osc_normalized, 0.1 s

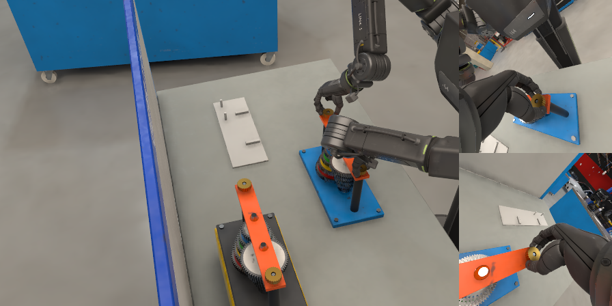R 431 -110 173, 1 0 -100, 65 -76 0, 24, tips 11 21 104, 20 57 105, 5 58 105, -8 36 47, -18 35 43. L 431 113 173, 0 0 -100, 80 60 0, 24, tips 14 -21 104, 21 -56 105, 5 -59 105, -9 -36 47, -18 -35 43. Base. Camera 847 862 1047, -10 -71 -70, -97 21 -8

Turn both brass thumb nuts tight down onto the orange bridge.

[0.000, 0.000, 0.000, -0.002, 0.005, 0.284, 0.34, -0.001, -0.007, 0.001, 0.000, 0.006, -0.001, 0.000, 0.000, 0.000, 0.000, 0.000, 0.000, 0.000, 0.000, 0.000, 0.001, -0.002, -0.003, -0.003, 0.004, 0.311, 0.37, 0.001, 0.007, 0.000, -0.001, -0.006, 0.000, 0.000, -0.006, 0.000, 0.000, 0.000, 0.000, 0.000, 0.000, 0.000, 0.000, 0.000, 0.000]
